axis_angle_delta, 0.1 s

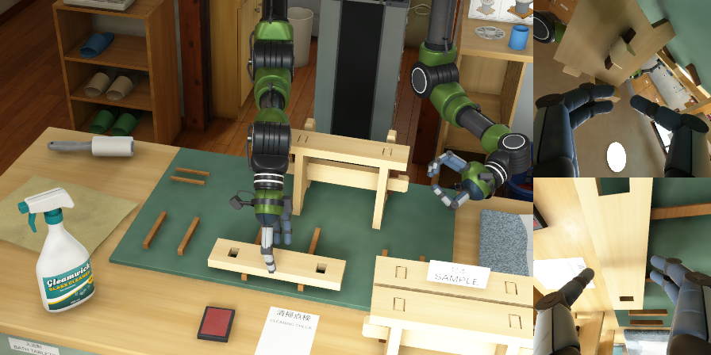R 771 -44 71, 6 17 -98, -100 1 -6, 78, tips 0 -48 146, 12 47 147, -12 47 146. L 502 245 123, 41 -90 14, 75 25 -61, 19, tips 0 19 129, 12 -18 130, -12 -18 130. Base. Camera 1877 193 1058, -79 -19 -58, -24 97 2

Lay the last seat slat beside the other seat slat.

right position: 0.0 0.1 -1.9; rotation: -0.05 -1.00 -0.07 0.1; gripper: 8.3; thumb: 0.0 -0.2 0.0; index: 0.0 0.2 0.0; middle: 0.0 0.2 0.0
left position: 0.0 0.0 0.0; gripper: 2.0; thumb: 0.0 0.0 0.0; index: 0.0 0.0 0.0; middle: 0.0 0.0 0.0
base: 0.0 0.0 0.0
